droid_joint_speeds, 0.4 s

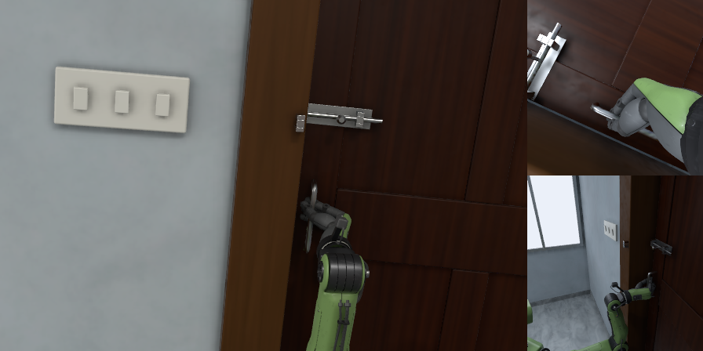R joints 89 48 102 -91 99, 451 -536 1015, 96 -17 22, -17 -98 0, 0, tips 16 41 123, 23 51 126, 4 47 123, -12 47 122. Torso joints 108. Camera -209 568 1369, 56 -80 -23, -80 -59 10

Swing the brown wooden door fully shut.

[0.05, -0.02, 0.51, -0.44, 0.01, 1.00, 0.000, 0.000, 0.000, 0.000, 0.000, 0.000, 0.000, 0.000, 0.000, 0.000, 0.000, 0.000, 0.000]
